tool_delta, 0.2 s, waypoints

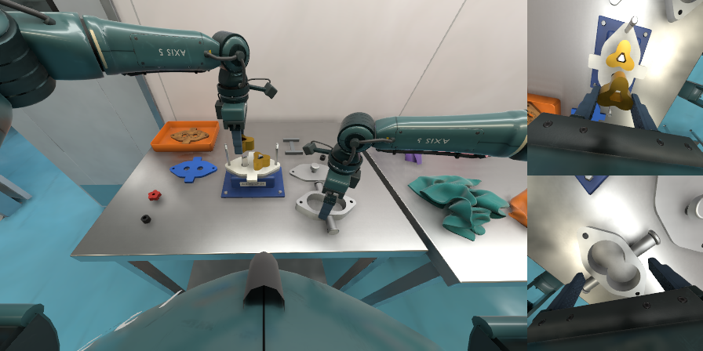R 178 389 303, -1 100 1, 42 -1 91, 110. L -66 278 408, 0 100 0, 1 0 -100, 52. Base. Head 0 45. Camera 436, 0 70 71, 100 0 0

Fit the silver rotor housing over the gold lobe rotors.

R499500521500500500500 L500500522500500500490
